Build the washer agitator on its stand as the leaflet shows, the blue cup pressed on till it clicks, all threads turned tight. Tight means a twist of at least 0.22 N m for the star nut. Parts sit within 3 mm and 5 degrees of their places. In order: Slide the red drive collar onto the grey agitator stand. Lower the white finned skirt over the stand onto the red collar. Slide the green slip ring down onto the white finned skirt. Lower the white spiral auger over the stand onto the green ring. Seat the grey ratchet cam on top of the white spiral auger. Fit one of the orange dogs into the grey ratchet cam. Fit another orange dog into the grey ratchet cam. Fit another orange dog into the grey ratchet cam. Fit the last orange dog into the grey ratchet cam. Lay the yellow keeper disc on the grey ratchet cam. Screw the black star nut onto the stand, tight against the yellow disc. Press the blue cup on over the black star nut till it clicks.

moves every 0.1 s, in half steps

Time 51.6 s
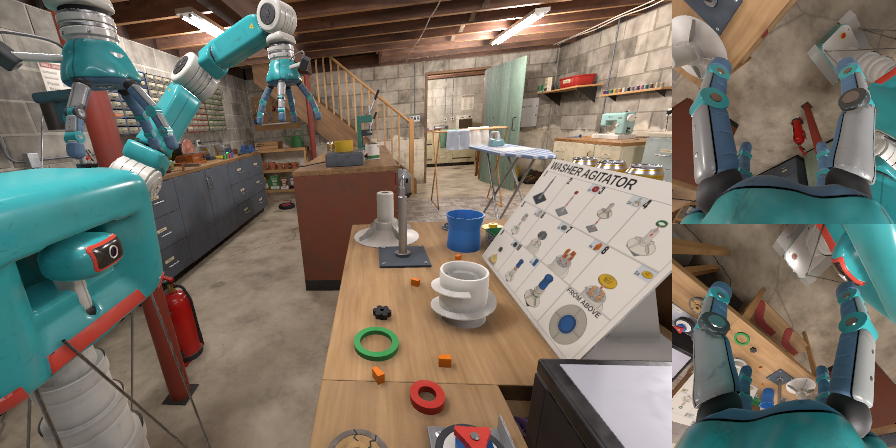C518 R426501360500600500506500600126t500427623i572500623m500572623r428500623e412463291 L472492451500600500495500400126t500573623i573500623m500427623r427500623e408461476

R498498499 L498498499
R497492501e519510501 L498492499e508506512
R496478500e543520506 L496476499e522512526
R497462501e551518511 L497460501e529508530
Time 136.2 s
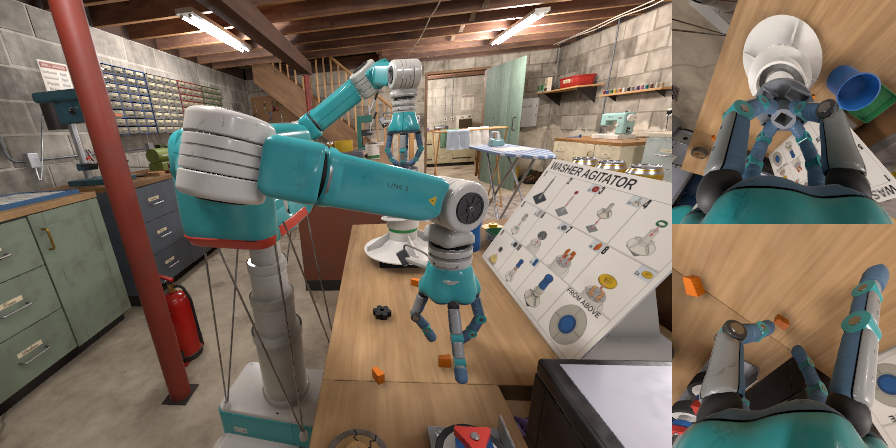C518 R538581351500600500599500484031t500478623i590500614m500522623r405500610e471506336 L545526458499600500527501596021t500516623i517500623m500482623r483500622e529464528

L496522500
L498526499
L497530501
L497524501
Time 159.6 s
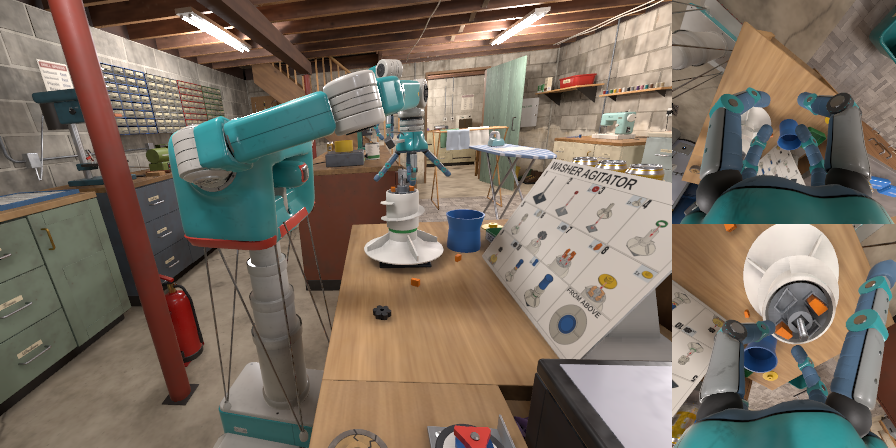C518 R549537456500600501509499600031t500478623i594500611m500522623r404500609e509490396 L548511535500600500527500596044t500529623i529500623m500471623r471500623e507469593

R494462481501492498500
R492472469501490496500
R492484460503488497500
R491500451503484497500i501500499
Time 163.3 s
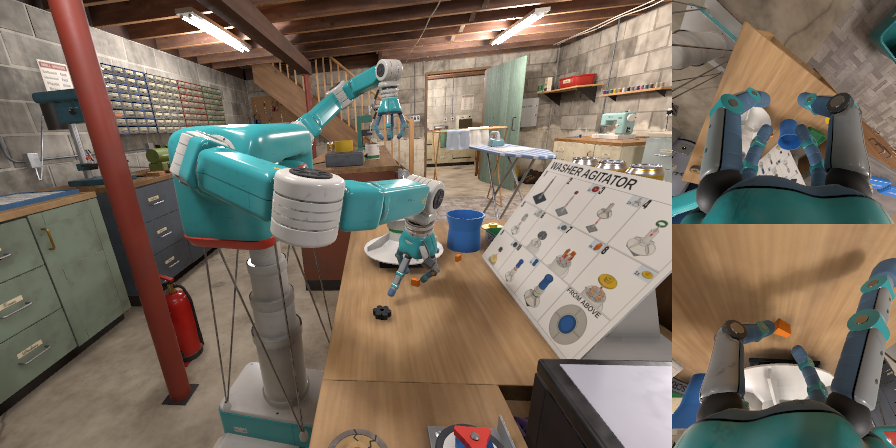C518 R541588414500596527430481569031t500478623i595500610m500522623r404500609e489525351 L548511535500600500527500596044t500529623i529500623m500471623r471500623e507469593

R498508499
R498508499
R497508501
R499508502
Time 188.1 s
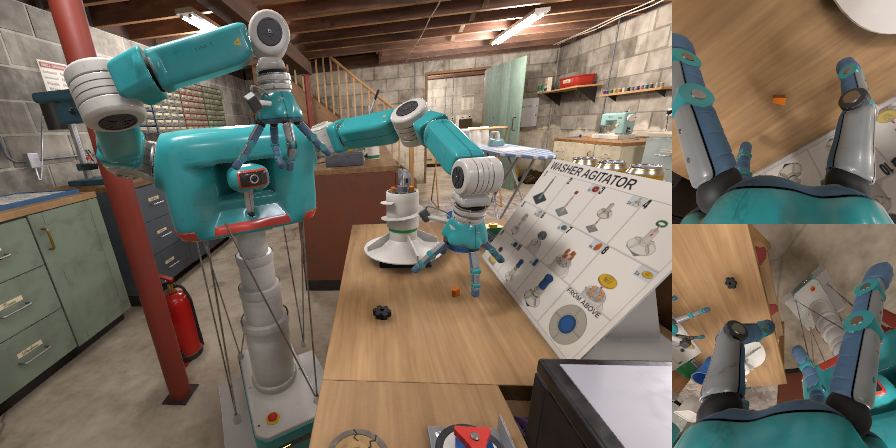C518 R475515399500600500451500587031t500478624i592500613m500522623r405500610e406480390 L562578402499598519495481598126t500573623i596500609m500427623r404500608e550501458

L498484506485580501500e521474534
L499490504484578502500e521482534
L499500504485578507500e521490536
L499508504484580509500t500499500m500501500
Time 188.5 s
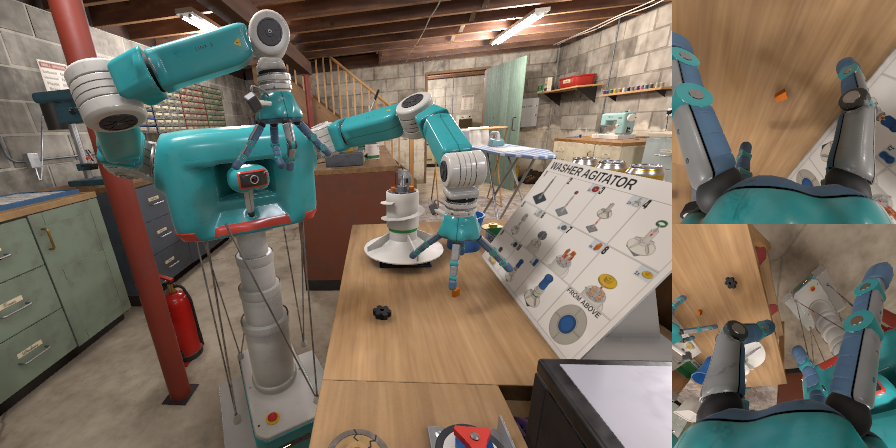C518 R475515400500600500451500587031t500478624i592500613m500522623r405500610e406480390 L562577402503600507552493585126t500573623i596500608m500427623r404500608e555497465

L499518504488572508500t500491500m500509500
L501522503491558507500t500488500m500512500
L500516500493538506500t500489500m500511500
L499506502t500492500m500511500
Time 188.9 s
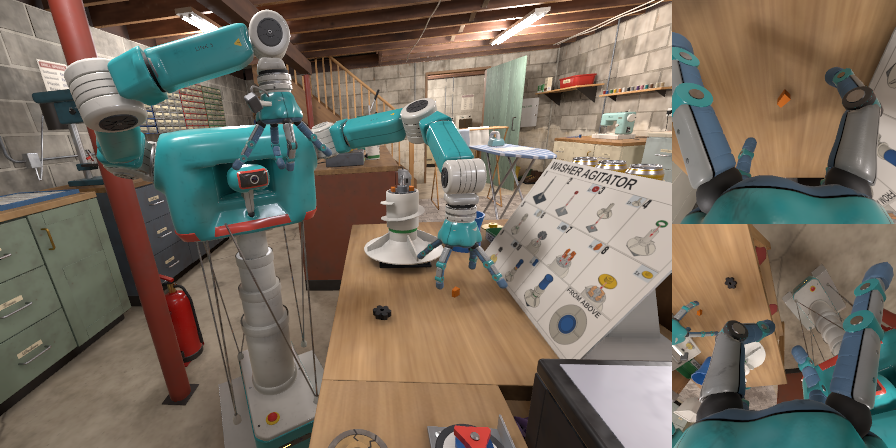C518 R475515399500600500451500587031t500478624i592500613m500522623r405500610e406481390 L562582402500600500579500561108t500560623i596500608m500439624r404500608e558500469

L499498502500504500500t500494500m500511500
L499496502t500495500m500511500
Lt500495500m500511500
Lt500494500m500511500
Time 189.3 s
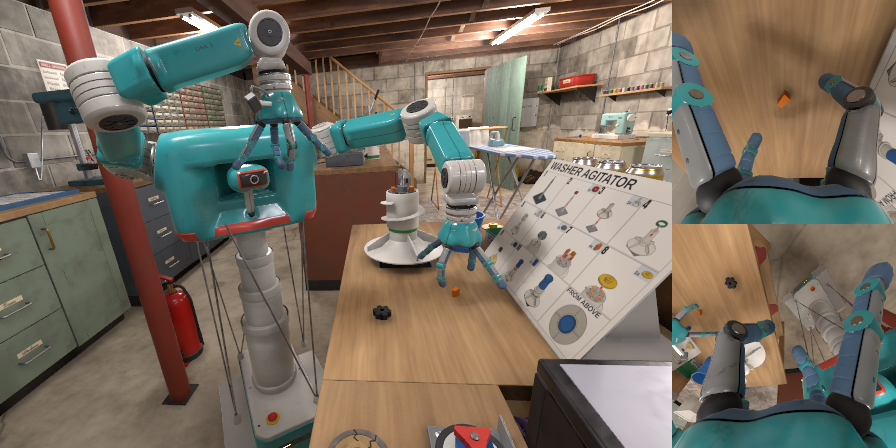C518 R475515399500600500451500587031t500478624i592500613m500522623r405500610e406480390 L562582402500600500580500560088t500554624i596500608m500452624r404500608e558500469

Lt500493500m500511500
Lt500492500m500512500
Lt500492500m500512500
Lt500492500m500512500
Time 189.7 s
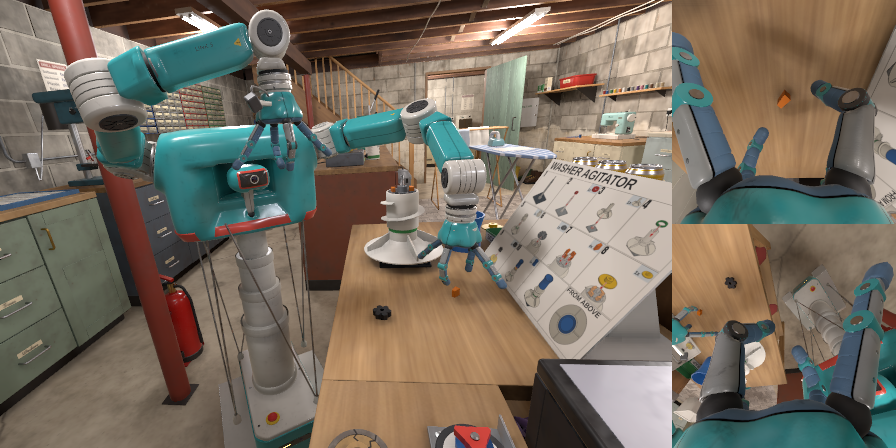C518 R475515399500600500451500587031t500478624i592500613m500522623r405500610e406480390 L562582402500600500580500560066t500544624i596500608m500465624r404500608e558500469

Lt500491500m500513500
Lt500488500m500506500
Lt500487499m500506499
Lt500487499m500504499
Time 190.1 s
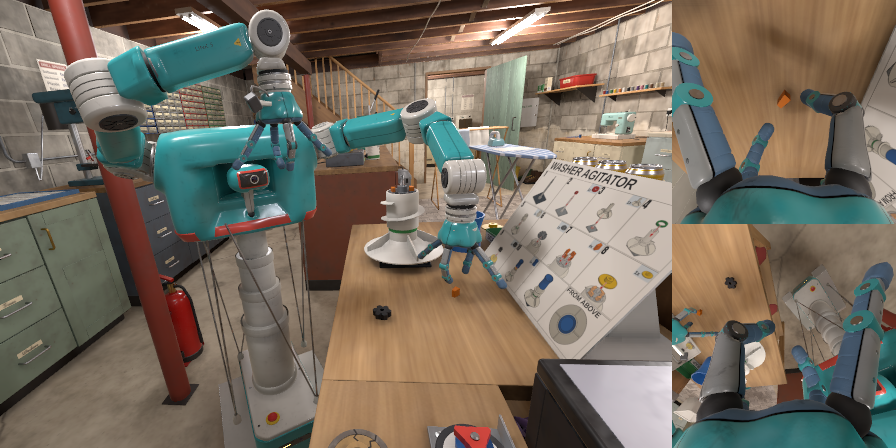C518 R475515399500600500451500587031t500478624i592500613m500522623r405500610e406480390 L562581402500600500580500560043t500530623i596500608m500475623r404500608e558500469

Lt500498499m500506498
Lt500496498i497500502m500512496r503500502
Lt500497500i500500501m500499500r501500500
Lt500494499i499500501m500504499r501500501
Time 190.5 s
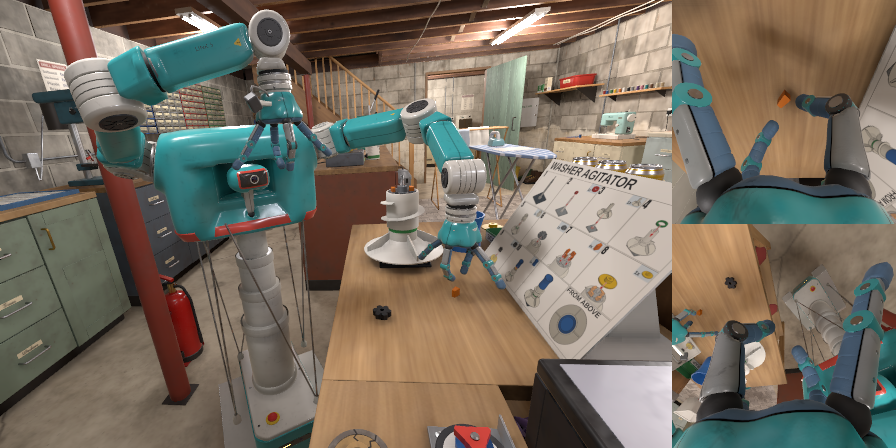C518 R475515399500600500451500587031t500478624i592500613m500522623r405500610e406480390 L562581402500600500580500560031t500525622i595500609m500481621r406500610e558500469

L499498502t500500501i502500499m500496502r498500499
L499510502500498500500t500501500m500500501
L500522500500496500500t500495498i498500502m500508497r502500502
L498528499t500499501i499500500m500499501r501500500
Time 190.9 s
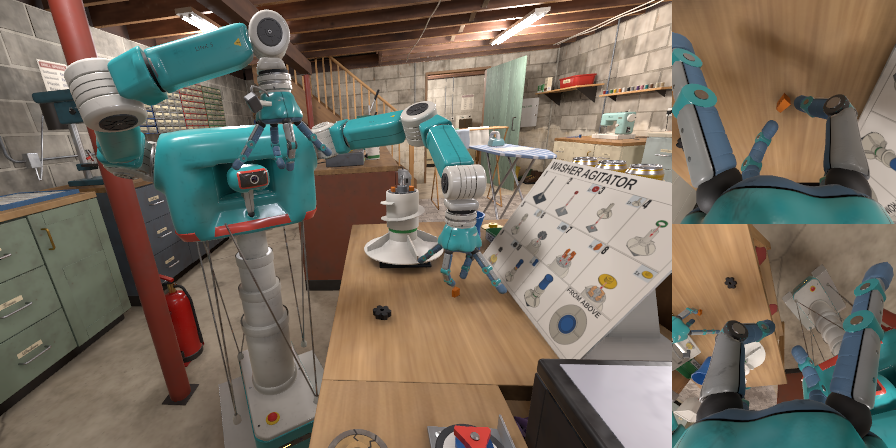C518 R475515399500600500451500587031t500478624i592500613m500522623r405500610e406480390 L563585402500600500579500562026t500522621i596500609m500483621r405500609e558502468

L498528499t500496499i499500501m500506498r501500501
L497524501t500502502i501500499m500497502r498500498
L499514502t500493501m500502501
L499506502t500492501
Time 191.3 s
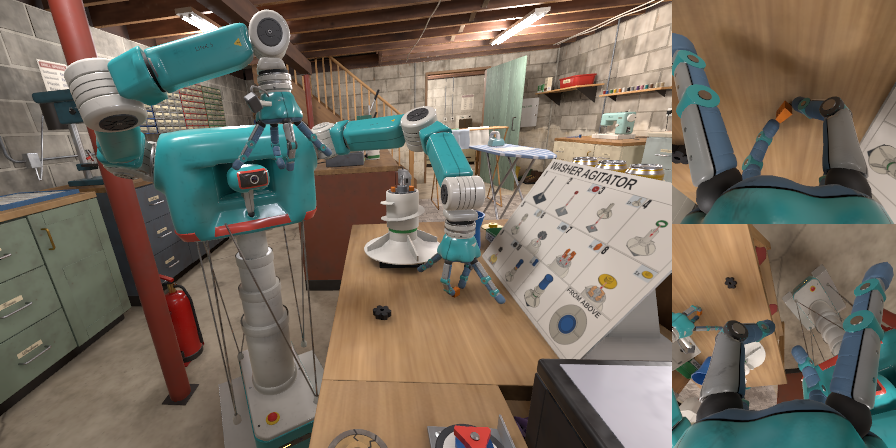C518 R475515399500600500451500587031t500478624i592500613m500522623r405500610e406480390 L562590402500600501579500562023t500519623i595500610m500483623r405500609e558505467

Lt500495500i501500499m500503501
Lt500498500m500501500r499500499
Lt500493496i501500499m500510495r500500499
Lt500487493i498500502m500519490r502500502
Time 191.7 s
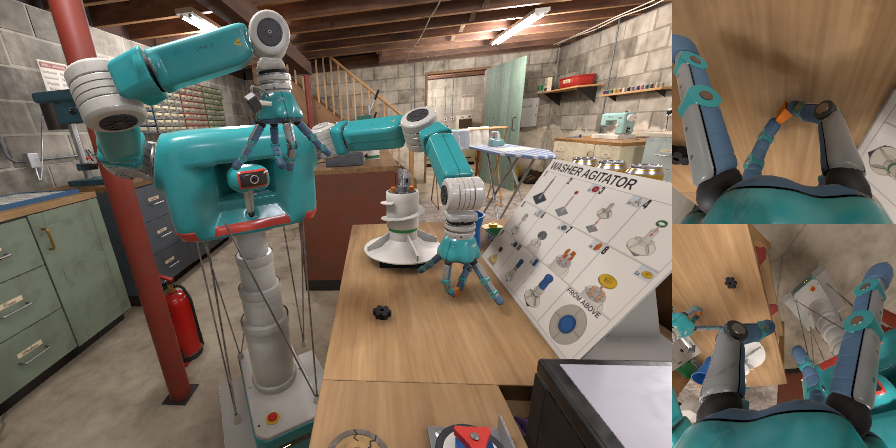C518 R475515399500600500451500587031t500478624i592500613m500522623r405500610e406480390 L562590402500600500579500562015t500514622i594500610m500486622r407500611e558506467

Lt500484491i495500504m500522487r504500504
Lt500486492i494500505r505500504
Li494500505m500520488r505500504
Li495500504r505500503
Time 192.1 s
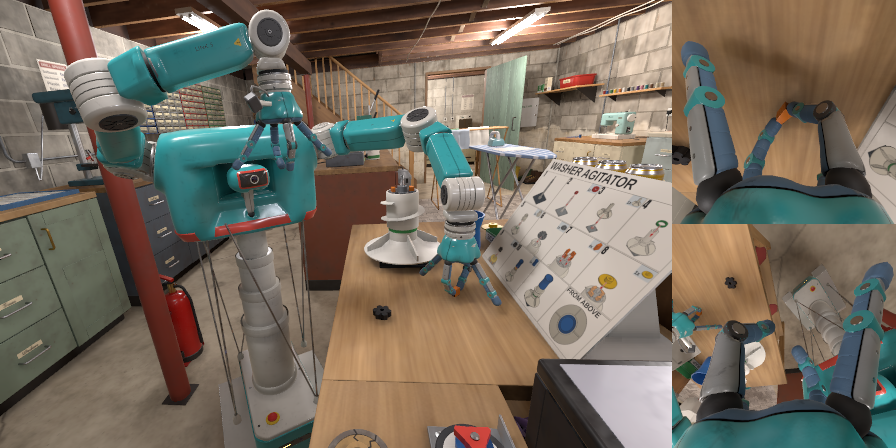C518 R475515399500600500451500587031t500478624i592500613m500522623r405500610e406480390 L562590402500600500579500562014t500514622i588500615m500487622r412500615e558506467

hold
hold
Li498500501r505500503
hold
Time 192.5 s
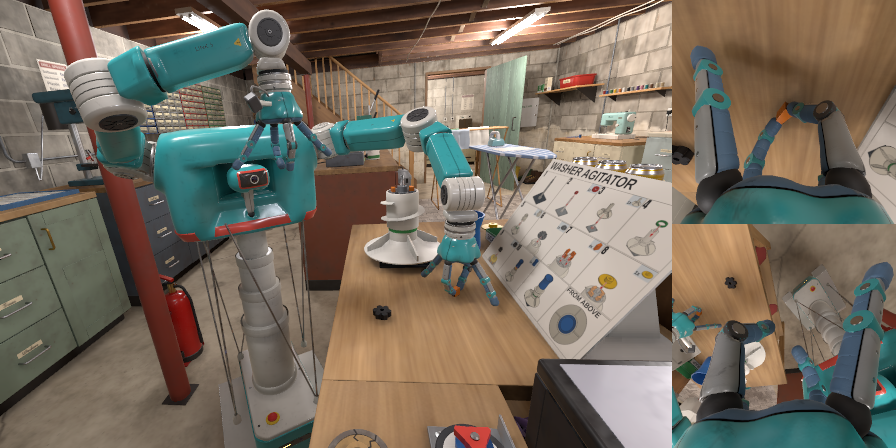C518 R475515399500600500451500587031t500478624i592500613m500522623r405500610e406480390 L562590402500600500579500562014t500514622i584500618m500487622r417500618e558506467

Lr506500503
hold
hold
Lr504500502
hold
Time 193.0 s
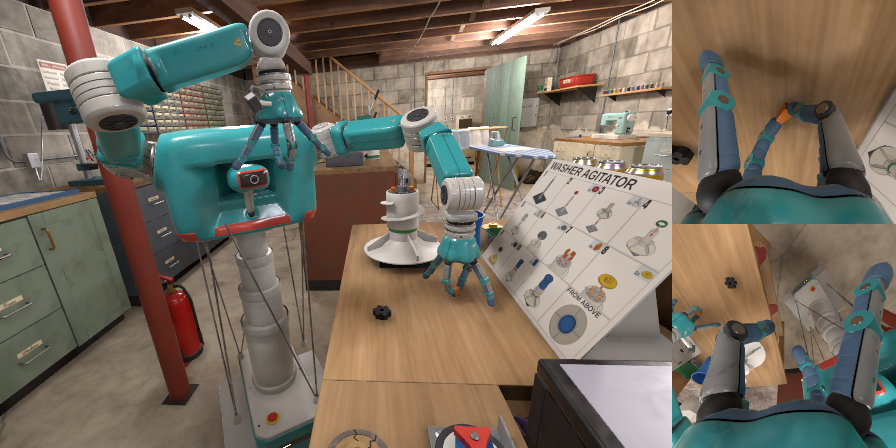C518 R475515399500600500451500587031t500478624i592500613m500522623r405500610e406480390 L562590402500600500579500562014t500514622i580500620m500487622r423500621e558506467

hold
L499478502e500484500
L498458506500496500500e501468509
L494442517500480500500
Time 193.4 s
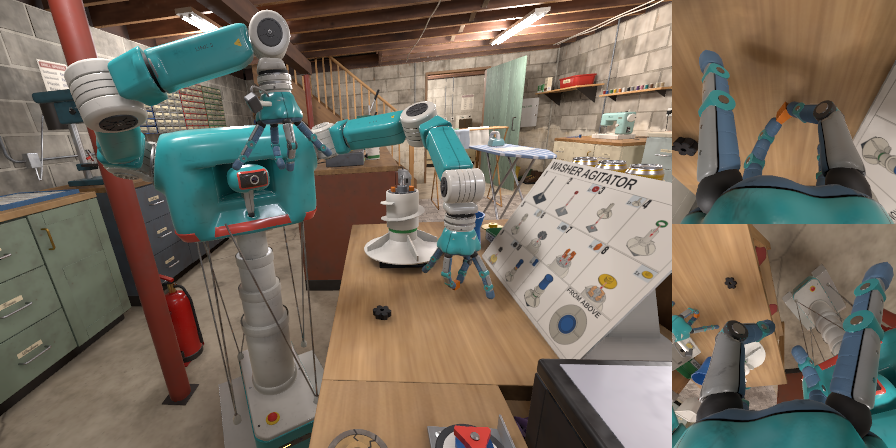C518 R475515399500600500451500587031t500478624i592500613m500522623r405500610e406481390 L562585403500600500577500564014t500514622i580500620m500487622r425500622e558502468

L488434532500462500500
L483424545500438500500
L480418552500418500500
L479420554502408501500e506440552
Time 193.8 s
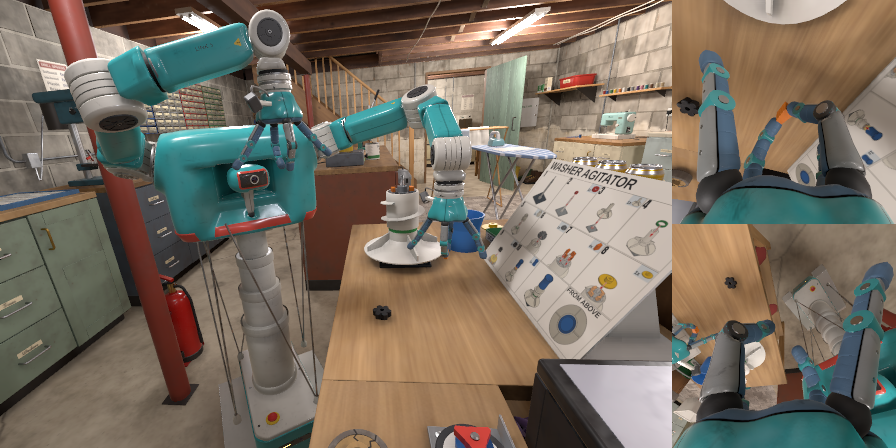C518 R475515399500600500451500587031t500478624i592500613m500522623r405500610e406481390 L558569412500600500537500593014t500514622i580500620m500487622r425500622e561491478

L478426552502406501500e502444552
L479432550500406500500e502454552
L481434550500406500500e501460554
L481434550502406501500e499464553
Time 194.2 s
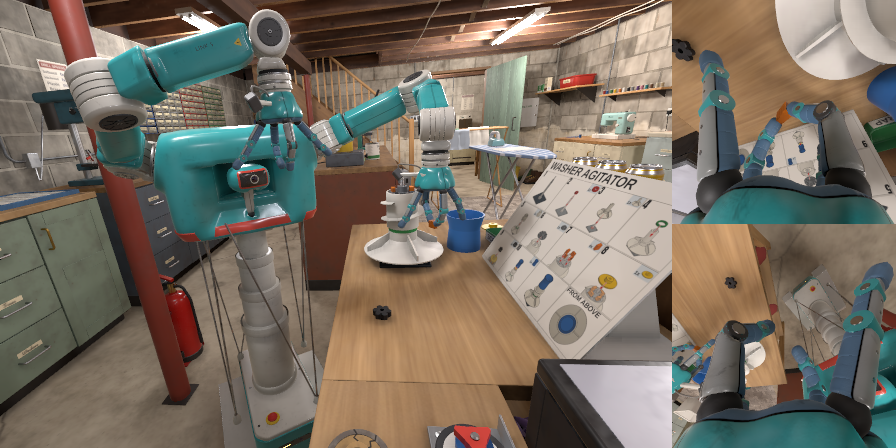C518 R475515400500600500451500587031t500478624i592500613m500522623r405500610e406480390 L554554423500600499468500595014t500514622i580500620m500487622r425500622e561480490

L480436552502406501500e498472555
L477436553500406500500e497474559
L475436559500408500500e495476562
L474436563500410500500
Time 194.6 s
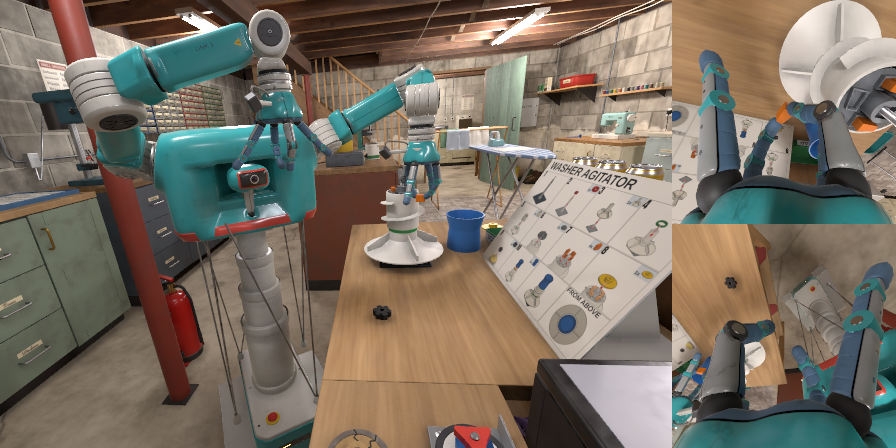C518 R475515400500600500451500587031t500478624i592500613m500522623r405500610e406480390 L549541435500600499415500553014t500514622i580500620m500487622r425500622e561474503

L475440565500416500500
L478454558500434500500
L479468550500454500500
L483488539502474501500
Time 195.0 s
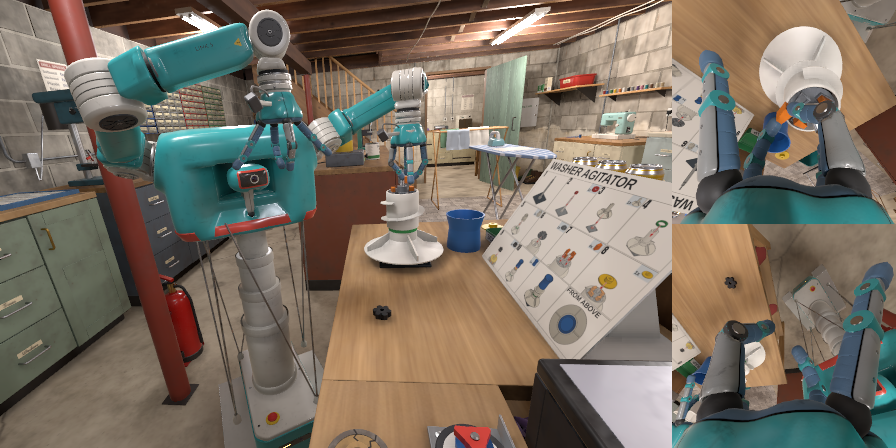C518 R475515400500600500451500587031t500478624i592500613m500522623r405500610e406480390 L544533447500600499401500512014t500514622i580500620m500487622r425500622e561474516

L488506532502488501500
L492518521
L496522511
L499514504
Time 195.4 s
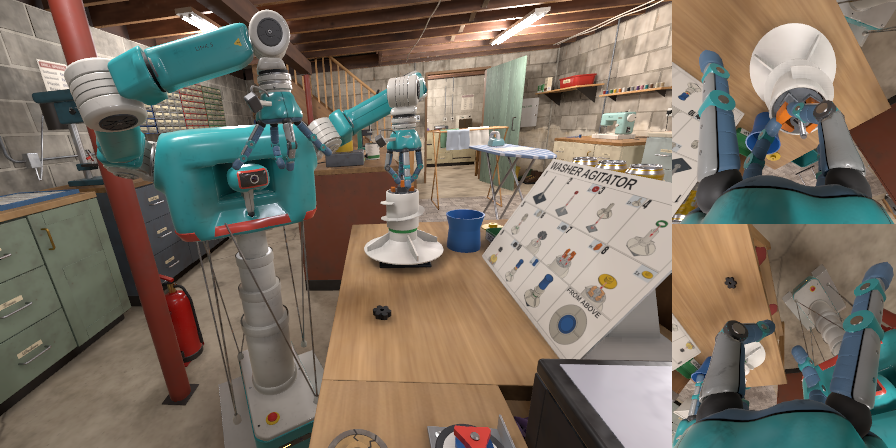C518 R475515400500600500451500587031t500478624i592500613m500522623r405500610e406480390 L543537450500600499400500509014t500514622i580500620m500487622r425500622e561476520

hold
hold
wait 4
L498498499
hold
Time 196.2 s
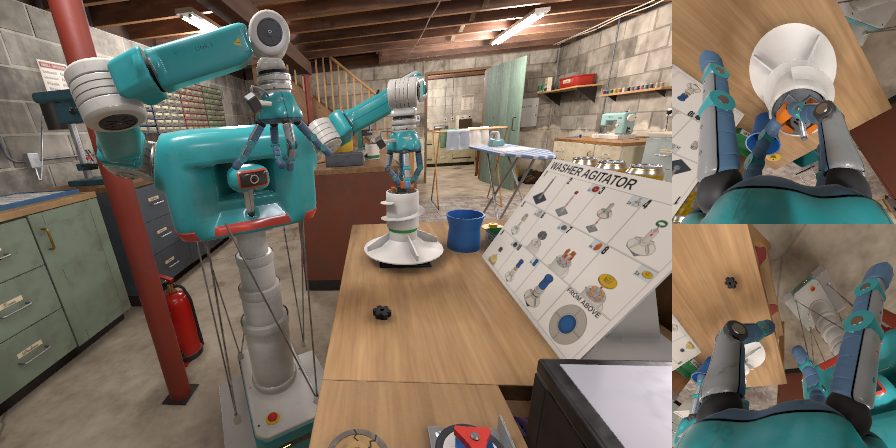C518 R475515400500600500451500587031t500478624i592500613m500522623r405500610e406480390 L543537450500600499400500509014t500514622i580500620m500487622r425500622e561476520

hold
hold
L499498504
L498502506
L500504506500498500500
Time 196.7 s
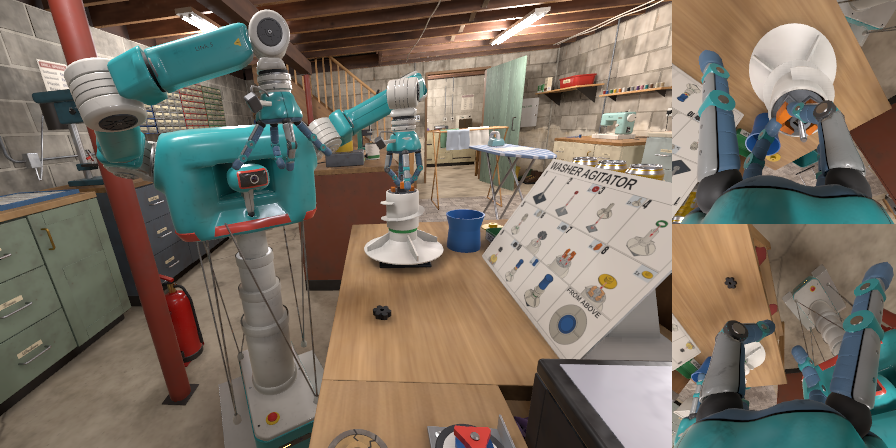C518 R475515400500600500451500587031t500478624i592500613m500522623r405500610e406480390 L543538450500600499400500509014t500514622i581500620m500487622r425500622e561476520

L500506506502496501500
L498508506503496499500
L499510504
L499510502
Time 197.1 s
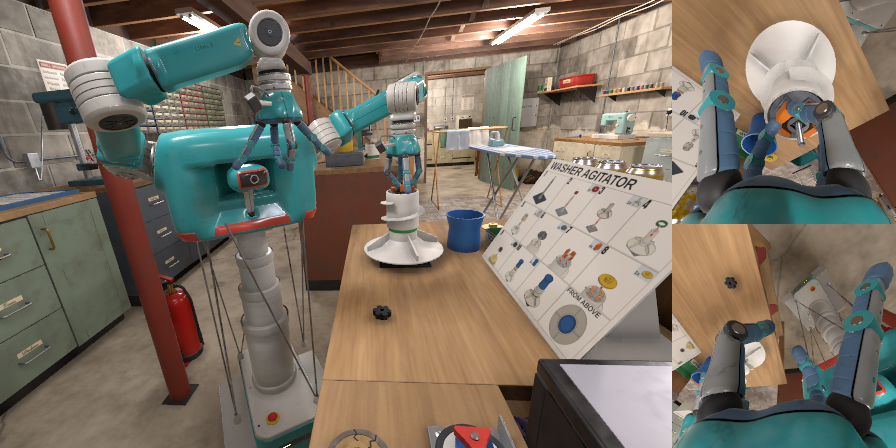C518 R475515399500600500451500587031t500478624i592500613m500522623r405500610e406480390 L543540451500600501400500507014t500514622i581500620m500487622r425500622e561476520

L499510502
L497508501
L499508502
L500508500
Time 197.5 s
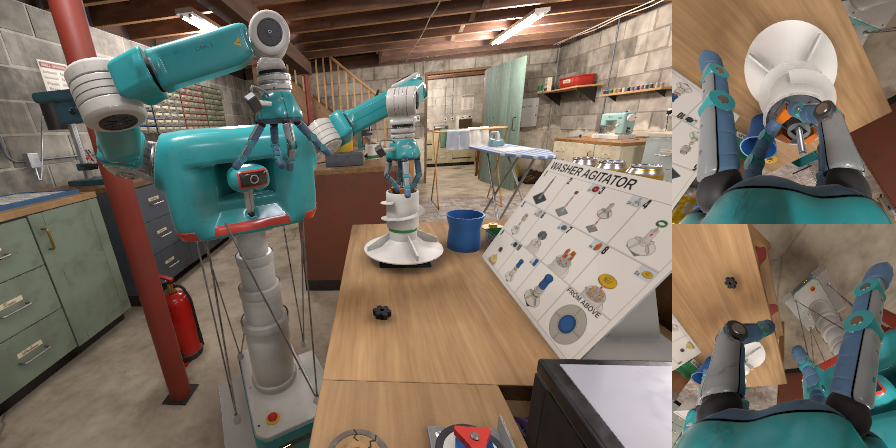C518 R475515400500600500451500587031t500478624i592500613m500522623r405500610e406480390 L543542451500600501400500507013t500514622i581500620m500487622r425500622e562477519

L499498502
L500496500
hold
hold
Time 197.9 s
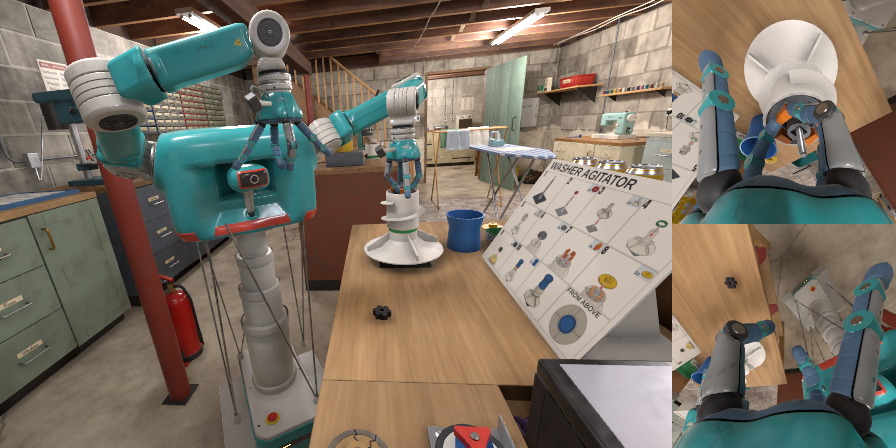C518 R475515400500600500451500587031t500478624i592500613m500522623r405500610e406480390 L543542451500600501400500507013t500514622i581500620m500487622r425500622e562477519

hold
hold
Lt500487493m500519489
L500496500t500493497i502500499m500509496
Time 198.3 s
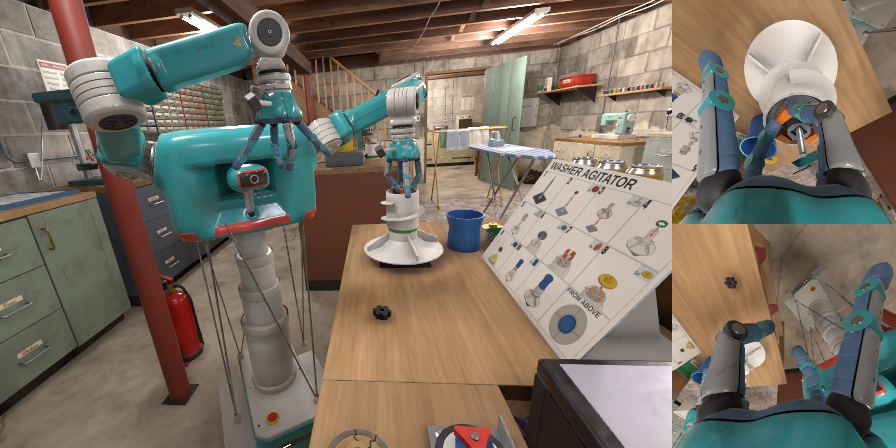C518 R475515400500600500451500587031t500478624i592500613m500522623r405500610e406480390 L543542451500600501400500507014t500514622i581500620m500487622r425500622e562477519

Lt500501500i501500500m500500501
Lt500502500m500499500
Lt500503499m500497499
Lt500503499m500496499
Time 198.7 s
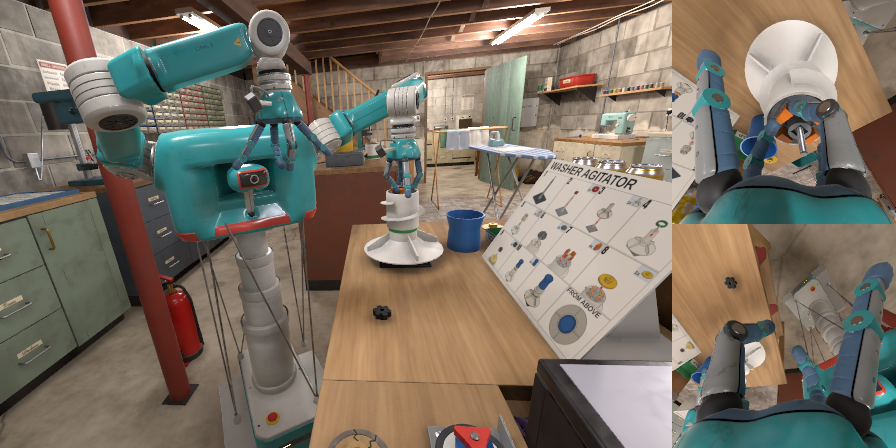C518 R475515400500600500451500587031t500478624i592500613m500522623r405500610e406480390 L543542451500600501400500507019t500517622i581500620m500485622r425500622e562477519

Lt500505500i505500497m500494500r493500496
Lt500504501i509500494r488500494
L499486502t500509501i510500492m500490501r486500492
L499466502t500508501i508500494r488500492
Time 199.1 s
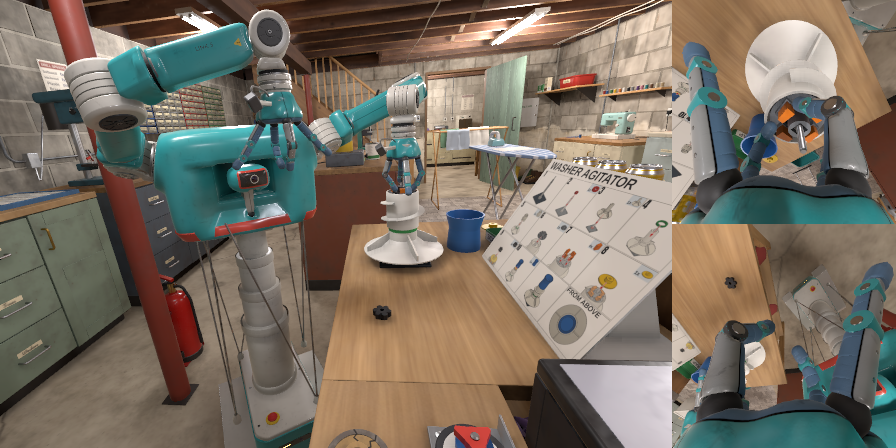C518 R475515399500600500451500587031t500478624i592500613m500522623r405500610e406480390 L543540451500600501400500507034t500524623i589500615m500477623r412500616e561477519

L502452505i506500495
L506450507i506500495r495500496
L514456509500502500500i505500495m500498500
L518462513500504500500i503500497r496500497
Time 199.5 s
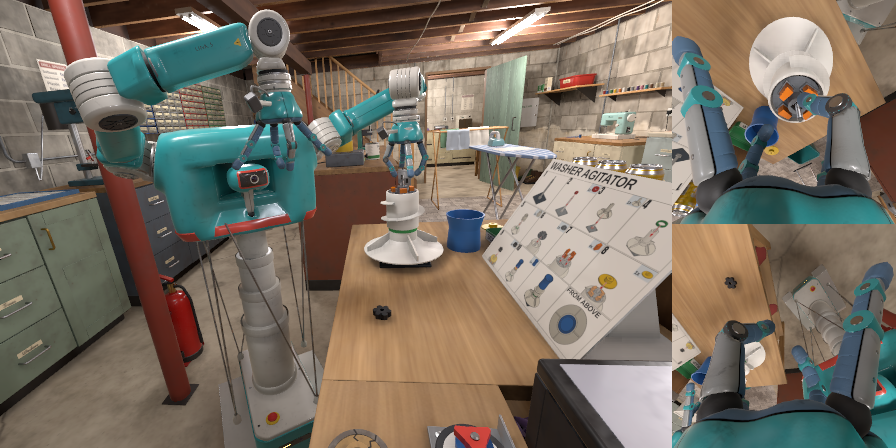C518 R475515399500600500451500587031t500478624i592500613m500522623r405500610e406480390 L545531452500600501400500508043t500528623i593500611m500472623r409500613e561476522

L525468518500504500500i503500497r497500497
L530476522500504500500i502500498r497500497
L538484525500504500500i502500498r497500497
L544490530500506500500r494500494
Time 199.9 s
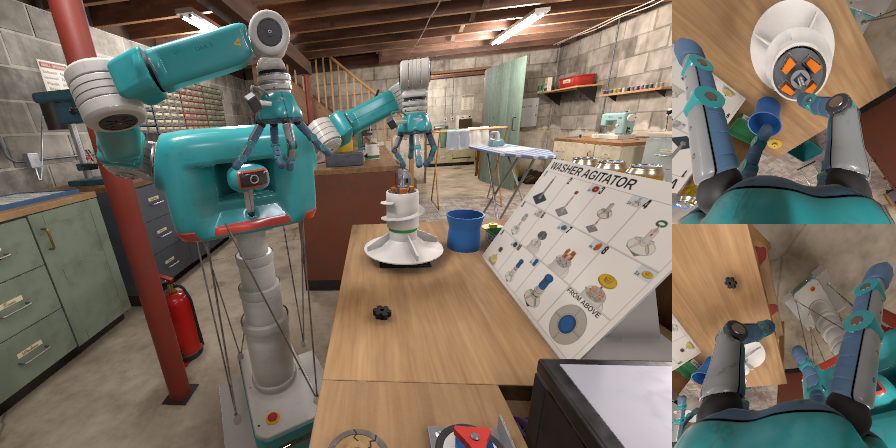C518 R475515400500600500451500587031t500478624i592500613m500522623r405500610e406480390 L552527457500600500401500512043t500528623i591500613m500472623r409500613e561479527

L552496533500508500500i502500498r493500494
L555500536500508500500
L558506539500508500500r497500497
L563514541500510500500r499500499
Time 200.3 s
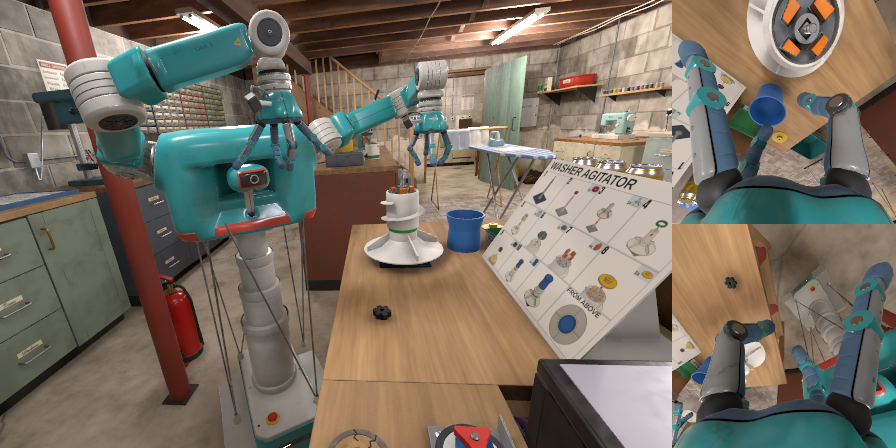C518 R475515400500600500451500587031t500478624i592500613m500522623r405500610e406480390 L565528465499600500402499518043t500528623i590500614m500472623r404500609e560483535

L570520546501512498500
L574526547501514498500
L578530549500514500500
L579536551500516500500
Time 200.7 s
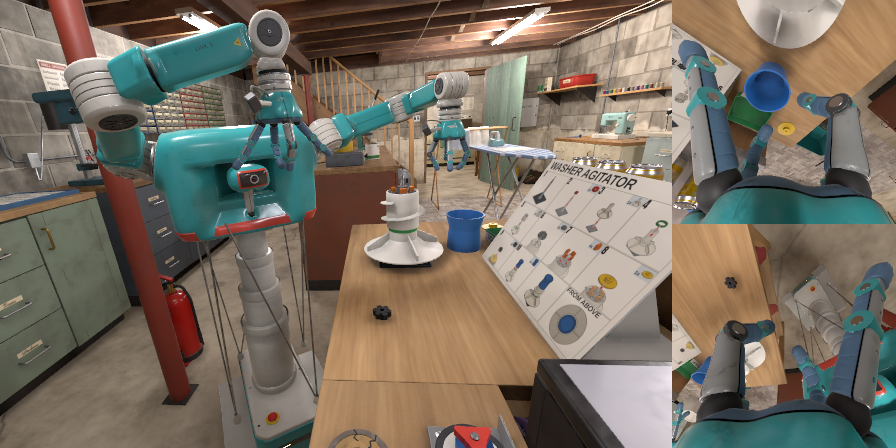C518 R475515400500600500451500587031t500478624i592500613m500522623r405500610e406480390 L581534475499600500404499528043t500528623i590500614m500472623r404500609e558488542

L584544554498518499500e493520523
L591552558498518499500e497518514
L595558560500520500500e500510504
L591564558500520500500
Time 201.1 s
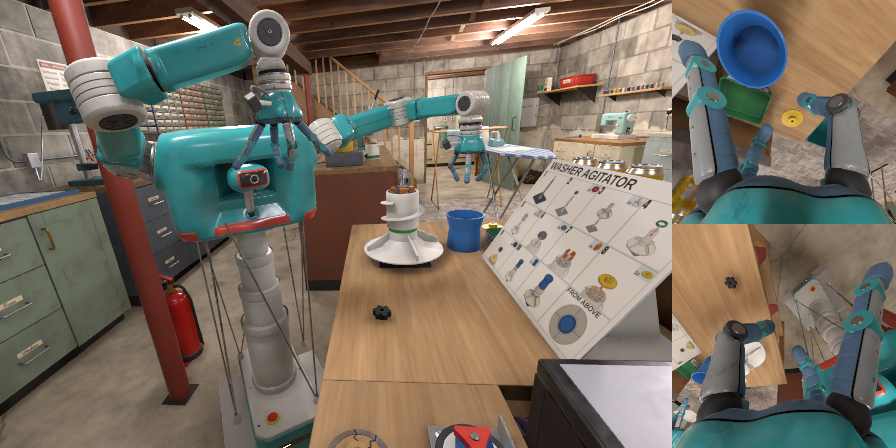C518 R475515400500600500451500587031t500478624i592500613m500522623r405500610e406480390 L601547487499600500409499541043t500528623i590500614m500472623r404500609e558491545

L584562554499518497500
L577562551501516498500
L571560544500514500500
L564558539500512500500
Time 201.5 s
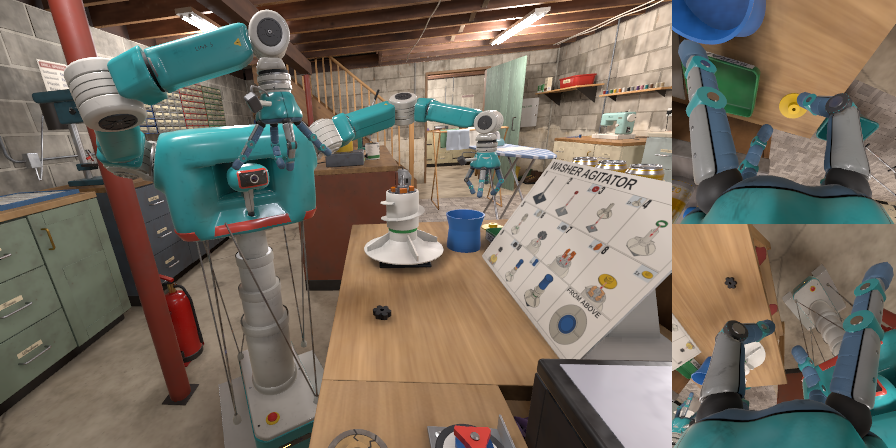C518 R475515400500600500451500587031t500478624i592500613m500522623r405500610e406480389 L618561498499600500414499551043t500528623i590500614m500472623r404500609e560489538

L557560535498510499500e523508451
L554562533498510499500e525526452
L549570534500508500500
L541570528
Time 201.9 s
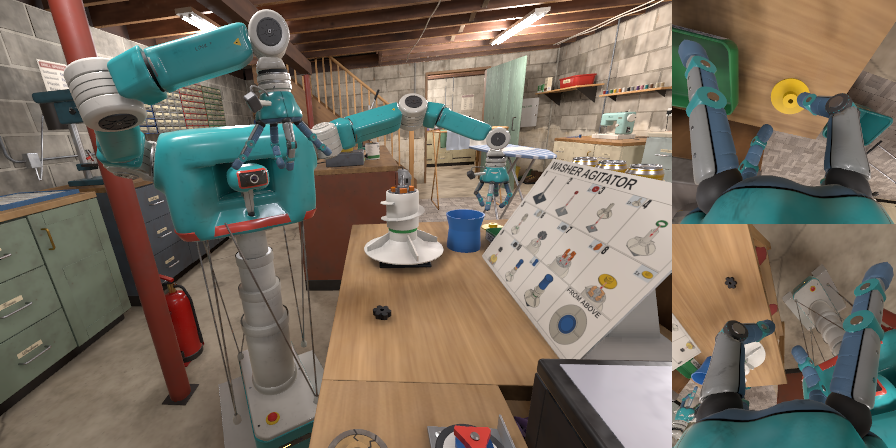C518 R475515400500600500451500587031t500478624i592500613m500522623r405500610e406480390 L629574504499600500417499556043t500528623i590500614m500472623r404500609e565493527

L525554518
L512540513
L503526508
L501512503
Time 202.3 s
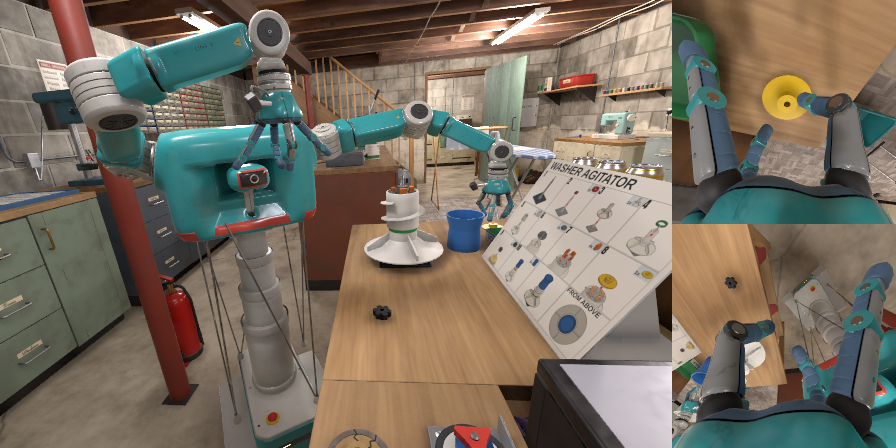C518 R475515400500600500451500587031t500478624i592500613m500522623r405500610e406480389 L632582506500600500417500556043t500528623i590500614m500472623r404500609e568499522

hold
hold
hold
hold
L502510507
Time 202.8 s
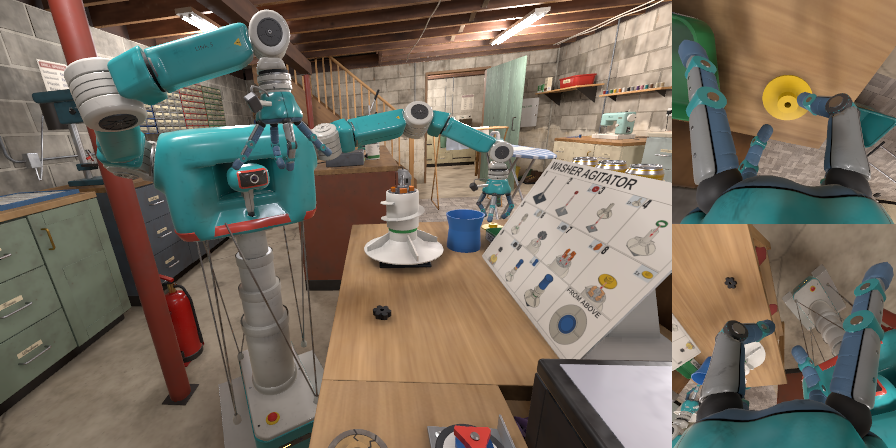C518 R475515400500600500451500587031t500478624i592500613m500522623r405500610e406480390 L632582506500600500417500556043t500528623i590500614m500472623r404500609e568499521

L502524511
L502530507
L501528503498500499500t500496500i506500495m500504500
L500522500t500489500m500511500
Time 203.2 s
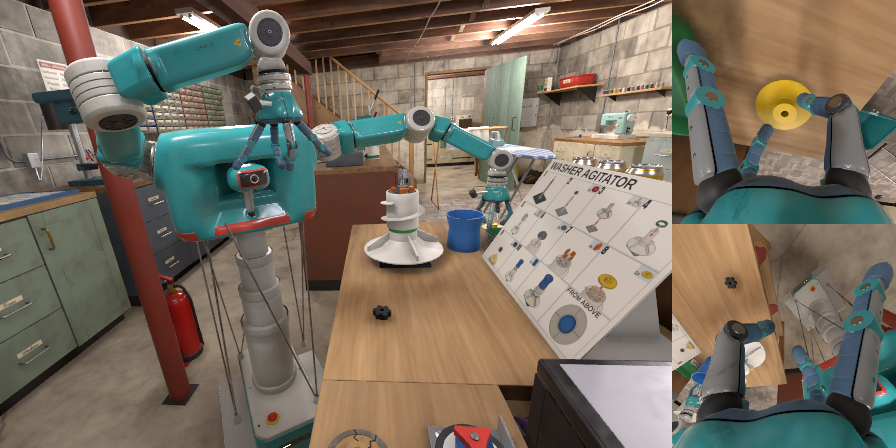C518 R475515400500600500451500587031t500478624i592500613m500522623r405500610e406480390 L632589507500600500417500556040t500526623i592500613m500473623r404500609e568503520

L499516502t500496499m500506499r501500501
Lt500498500m500502500r500500499
Lt500499500m500501500r500500499
Lt500492498i499500500m500510497r502500501
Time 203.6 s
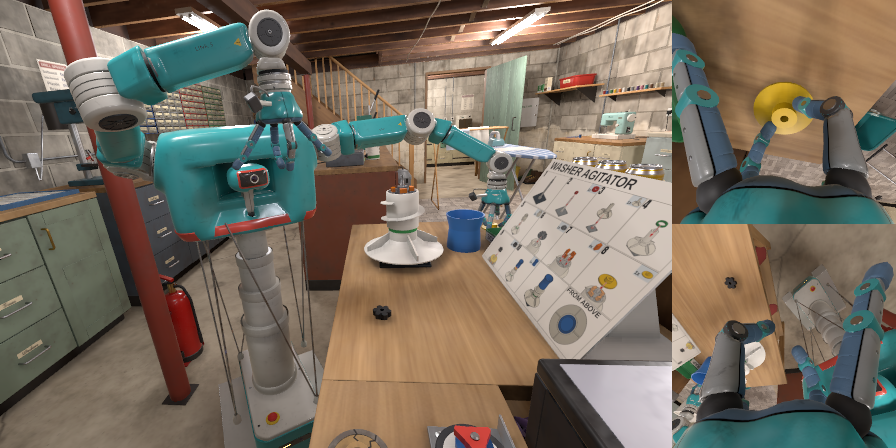C518 R475515400500600500451500587031t500478624i592500613m500522623r405500610e406480390 L632590507500600500417500556029t500521623i595500609m500478623r405500609e569505519

Lt500497500i501500499m500502500r499500499
L499498502t500498499i501500499m500503499r499500500
Lt500493496i500500499m500511495r500500501
Lt500487493i497500502m500519490r504500503
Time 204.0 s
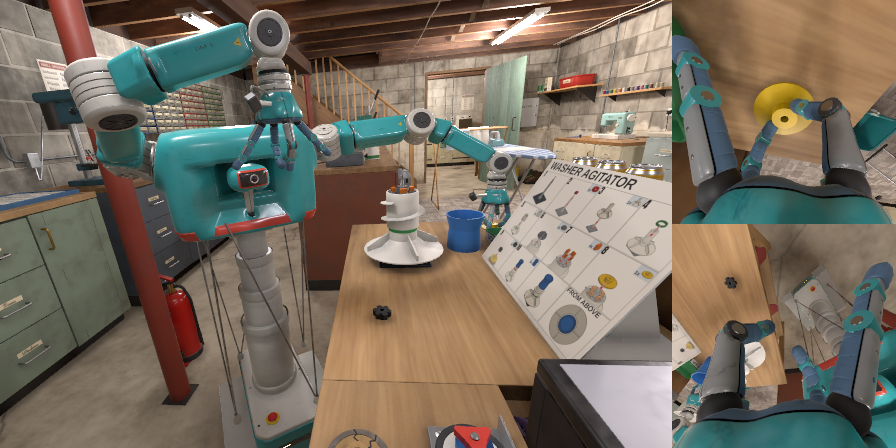C518 R475515400500600500451500587031t500478624i592500613m500522623r405500610e406480390 L632590507500600500417500556024t500518622i593500611m500481622r404500609e569505519

Lt500486493i495500504m500521489r505500504
L499494502i495500504r505500504
L497476501i497500502r505500504
L496458499t500491496i498500501m500513494r505500504
